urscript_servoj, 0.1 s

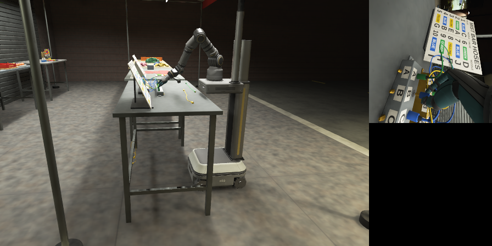R joints -39 41 -44 131 -24 -49 -15, 521 -15 890, 56 -41 -72, 67 74 10, 3, tips 12 27 105, 13 48 106, 6 38 53. Torso joints 576. Base. Camera 621 1943 1203, -15 -94 -31, -99 15 2
servoj([-0.6807, 0.7139, -0.7713, 2.2859, -0.4216, -0.8551, -0.2655])
rq_move(245)
set_thumb([0.012, 0.027, 0.105])
set_index([0.013, 0.048, 0.106])
set_middle([0.006, 0.038, 0.053])
set_torso([0.576])
set_base([0.000, 0.000, 0.0000])

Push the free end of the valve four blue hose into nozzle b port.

servoj([-0.6809, 0.7291, -0.7653, 2.2766, -0.4138, -0.8489, -0.2676])
rq_move(255)
set_thumb([0.014, 0.039, 0.102])
set_index([0.015, 0.038, 0.102])
set_middle([0.006, 0.038, 0.054])
